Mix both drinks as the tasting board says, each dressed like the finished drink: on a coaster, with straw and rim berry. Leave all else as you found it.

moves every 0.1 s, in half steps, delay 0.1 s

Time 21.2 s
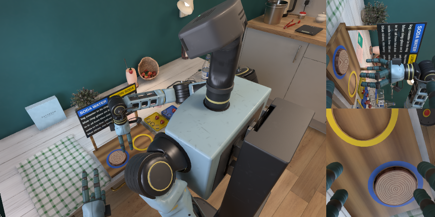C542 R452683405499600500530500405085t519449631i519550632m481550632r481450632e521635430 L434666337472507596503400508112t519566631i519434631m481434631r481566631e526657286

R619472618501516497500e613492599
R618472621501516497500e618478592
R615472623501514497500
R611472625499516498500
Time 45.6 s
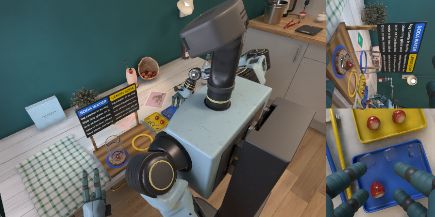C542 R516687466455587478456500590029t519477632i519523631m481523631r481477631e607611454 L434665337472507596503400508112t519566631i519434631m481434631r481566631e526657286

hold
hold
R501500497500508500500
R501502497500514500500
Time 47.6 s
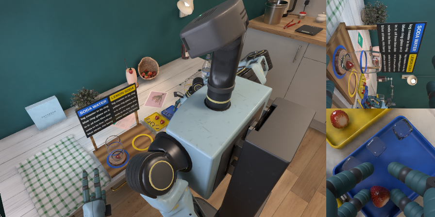C542 R516698466450587499498500600013t519486630i519515630m481518631r481481631e608612453 L434665337472507596503400508112t519566631i519434631m481434631r481566631e526657286

Rt500505498m500487495
Ri500495498
Rr500512496
hold
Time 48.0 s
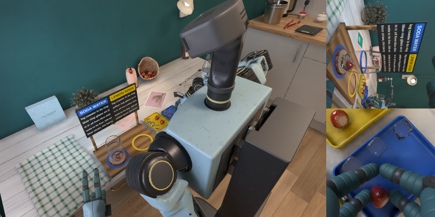C542 R516698466450587499498500600000t519491628i519506627m481517630r481482631e608612453 L434665337472507596503400508112t519566631i519434631m481434631r481566631e526657286

hold
hold
hold
hold
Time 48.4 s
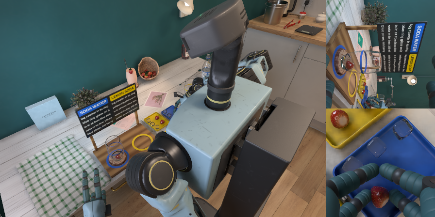C542 R516698466450587499498500600000t519491628i519506627m481517630r481482631e608612453 L434665337472507596503400508112t519566631i519434631m481434631r481566631e526657286

R499476498
R493454493
R472430473498496501500
R447422447499490503500
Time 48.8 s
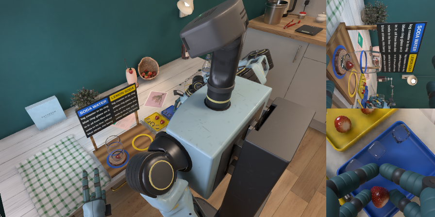C542 R515693465450587499498500600000t519491628i519506627m481517630r481482631e609611452 L434665337472507596503400508112t519566631i519434631m481434631r481566631e526657286

R419426420498484504500
R402436402498482504500e443526529
R391444393498480504500e420538535
R389446389498480504500
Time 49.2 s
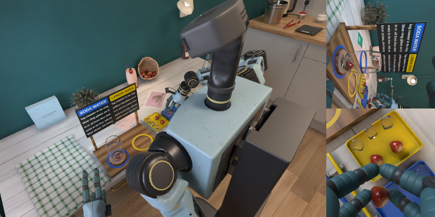C542 R502681452449586494489501599000t519491628i519506627m481517630r481482631e605613455 L434665337472507596503400508112t519566631i519434631m481434631r481566631e526657286

R389448389498480504500
R390448391499480506500
R390448391499480506500
R390446388498480508500
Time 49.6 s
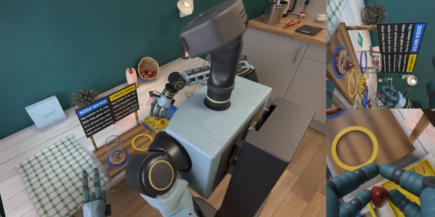C542 R482672433448585487478501597000t519491628i519506627m481517630r481482631e587620460 L434666337472507596503400508112t519566631i519434631m481434631r481566631e526657286

R390446388498482508500
R390446388498482508500
R390446391498480508500e358500476
R391448393498480508500
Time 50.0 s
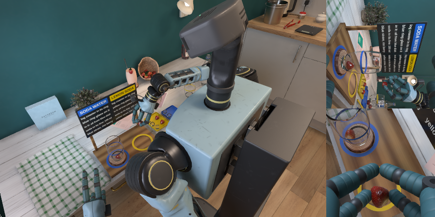C542 R463663414447583481467501594000t519491628i519506627m481517630r481482631e562625460 L434666337472507596503400508112t519566631i519434631m481434631r481566631e526657286

R397456398498482508500
R405470407497486507500
R418494422499492506500
R431516441
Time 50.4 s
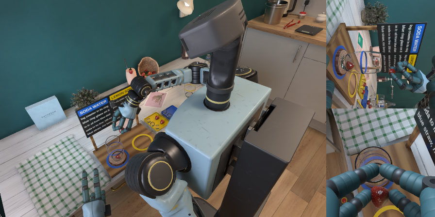C542 R444656397447581474457500590000t519491628i519506627m481517630r481482631e539624453 L434666337472507596503400508112t519566631i519434631m481434631r481566631e526657286

R453532462
R472538480
R491528494
hold
